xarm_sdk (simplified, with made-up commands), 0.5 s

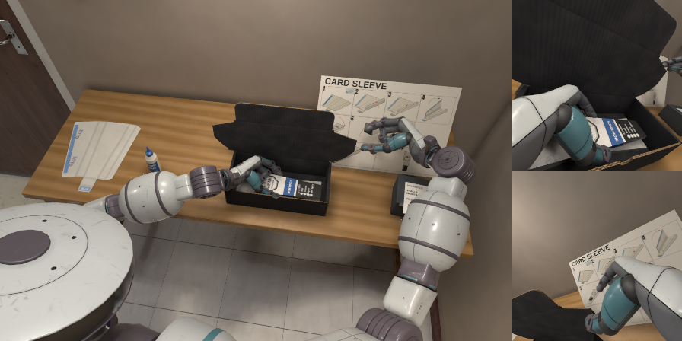R 877 -323 216, -9 88 -46, 100 9 -1, 35, tips 21 20 153, 21 96 154, 8 54 93. L 737 -90 40, 15 -76 -63, -98 -19 0, 43, tips 25 -15 154, 22 -102 155, 9 -56 78. Base. Camera 73 -336 1082, 53 25 -81, 39 -92 -3
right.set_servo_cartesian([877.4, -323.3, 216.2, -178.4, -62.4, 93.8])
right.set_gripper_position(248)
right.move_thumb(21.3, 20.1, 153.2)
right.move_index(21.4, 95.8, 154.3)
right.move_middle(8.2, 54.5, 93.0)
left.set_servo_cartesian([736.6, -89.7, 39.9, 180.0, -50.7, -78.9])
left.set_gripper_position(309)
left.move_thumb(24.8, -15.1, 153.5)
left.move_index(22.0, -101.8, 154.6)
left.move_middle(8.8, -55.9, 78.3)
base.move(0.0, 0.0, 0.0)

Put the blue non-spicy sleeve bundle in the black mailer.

right.set_servo_cartesian([877.4, -323.3, 216.0, -178.4, -62.4, 93.7])
right.set_gripper_position(250)
right.move_thumb(21.4, 19.8, 153.2)
right.move_index(21.2, 95.8, 154.2)
right.move_middle(8.1, 55.0, 92.6)
left.set_servo_cartesian([736.0, -89.5, 37.5, 179.9, -50.5, -78.8])
left.set_gripper_position(319)
left.move_thumb(25.1, -14.2, 153.5)
left.move_index(22.1, -103.0, 154.6)
left.move_middle(8.8, -55.9, 78.2)
base.move(0.0, 0.1, 0.0)
